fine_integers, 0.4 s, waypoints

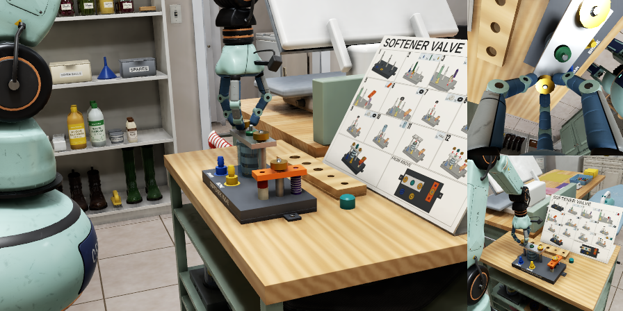R 376 145 123, 0 0 -100, -100 -9 0, 27, tips 0 -22 147, 19 10 147, -19 11 147. Base. Camera 174 -890 340, 16 95 -26, 98 -19 -5
37581,14546,12302,-23194,21158,37,2747,0,-2193,14697,1897,1050,14713,-1884,1053,14680,0,0,0

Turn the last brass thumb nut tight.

37597,14543,12310,-15752,27149,24,888,0,-1048,14208,454,292,13988,-553,257,14003,-18,3,-1
